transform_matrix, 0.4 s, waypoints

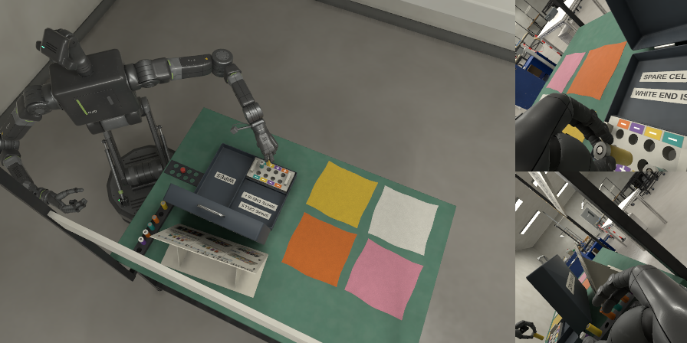R 388 -168 991, -10 99 0, 99 10 0, 36, tips 15 21 124, 24 72 125, 6 72 125, -10 40 66, -21 39 60. L 426 621 952, 8 11 -99, -99 -14 -9, 13, tips 14 -32 124, 23 -58 125, 6 -61 125, -10 -43 56, -22 -42 51. Base. Camera 1252 339 2564, -43 12 -90, 30 95 -1
right matrix: -0.002 0.995 -0.101 0.388 0.003 0.101 0.995 -0.168 1.000 0.002 -0.003 0.991; gripper: 0.036; thumb: 0.015 0.021 0.124; index: 0.024 0.072 0.125; middle: 0.006 0.072 0.125; ring: -0.010 0.040 0.066; little: -0.021 0.039 0.060
left matrix: 0.153 -0.985 0.078 0.426 -0.983 -0.144 0.114 0.621 -0.101 -0.094 -0.990 0.952; gripper: 0.013; thumb: 0.014 -0.032 0.124; index: 0.023 -0.058 0.125; middle: 0.006 -0.061 0.125; ring: -0.010 -0.043 0.056; little: -0.022 -0.042 0.051
base: 0.000 0.000 0.000

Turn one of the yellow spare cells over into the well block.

right matrix: -0.002 0.995 -0.101 0.388 0.002 0.101 0.995 -0.168 1.000 0.002 -0.003 0.991; index: 0.024 0.073 0.125; ring: -0.010 0.041 0.066
left matrix: 0.152 -0.986 0.069 0.426 -0.979 -0.141 0.145 0.622 -0.133 -0.090 -0.987 0.927; gripper: 0.000; thumb: 0.016 -0.046 0.120; index: 0.022 -0.051 0.123; middle: 0.006 -0.053 0.122; ring: -0.010 -0.042 0.056
